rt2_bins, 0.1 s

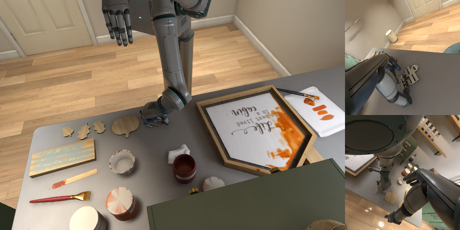R 416 119 330, 0 0 -100, 78 63 0, 93, tips 15 -10 122, 21 103 119, 4 105 123, -13 105 119, -28 101 98. L 489 227 9, -2 0 -100, -15 99 0, 31, tips 15 -13 110, 15 -82 111, 6 -36 87, -9 -31 78, -18 -32 70. Camera 893 563 673, -54 -34 -77, -48 88 -4

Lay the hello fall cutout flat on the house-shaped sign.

0 128 128 128 128 128 128 0 128 128 128 128 128 128 128 128 128 128 128 128 128 128 128 128 128 125 128 128 128 169 128 128 128 128 128 128 128 128 128 128 128 128 128 128 128
